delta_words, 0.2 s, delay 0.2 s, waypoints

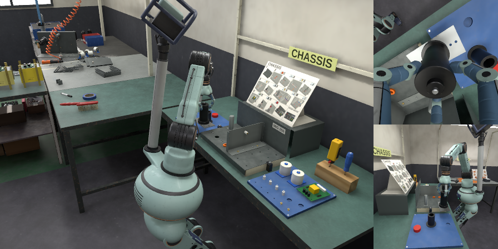R 112 776 1794, 0 100 0, 55 0 84, 50, tips 0 -33 145, 28 17 145, -28 18 145. Base. Camera 961, 0 45 89, 100 0 0

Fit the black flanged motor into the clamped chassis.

R right 56 up 14 near 86 tipaway 0 close 15t500542476i454472461m546470461 B500500500
